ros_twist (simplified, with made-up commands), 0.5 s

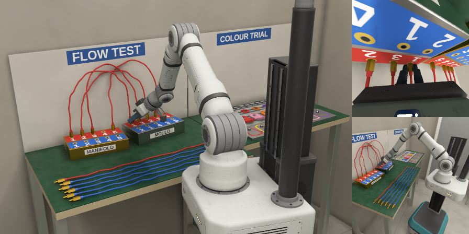R 248 -686 880, 60 -47 -65, 62 79 0, 14. Base. Camera 451 1033 1532, -22 -91 -35, -97 24 -2

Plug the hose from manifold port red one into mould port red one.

twist: {linear: {x: 0.000, y: 0.000, z: 0.002}, angular: {x: 0.00, y: 0.00, z: 0.00}}
gripper: {position: 0.029}
cmd_vel: {linear: {x: 0.000, y: 0.000}, angular: {z: 0.000}}
